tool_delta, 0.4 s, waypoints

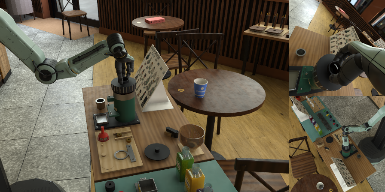R -115 629 1324, 1 100 -1, 27 0 96, 49, tips 19 20 149, 31 87 150, 7 88 149, -13 52 68. Base. Camera 1680, 0 49 87, 100 1 0

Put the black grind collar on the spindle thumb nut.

R501500513500500502485t503535491i498480495m500484495r500499500 B500500500
